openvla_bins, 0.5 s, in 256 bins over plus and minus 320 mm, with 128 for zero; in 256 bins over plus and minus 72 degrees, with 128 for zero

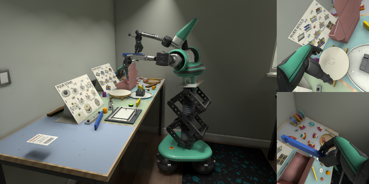R -25 -402 1976, -24 95 18, 33 -10 94, 6, tips 15 35 124, 24 56 125, 7 56 125, -10 42 56, -22 41 51. L -128 -123 1679, 0 96 28, 63 21 -74, 96, tips 15 12 123, 21 -106 124, 4 -106 125, -13 -107 122, -28 -104 102. Base. Camera 546, 0 -96 -29

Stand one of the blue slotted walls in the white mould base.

128 128 128 128 128 128 0 128 128 128 128 128 128 128 128 128 128 128 128 128 128 128 128 128 128 128 128 128 255 128 128 128 128 128 128 128 128 128 128 128 128 128 128 128 123 142 132
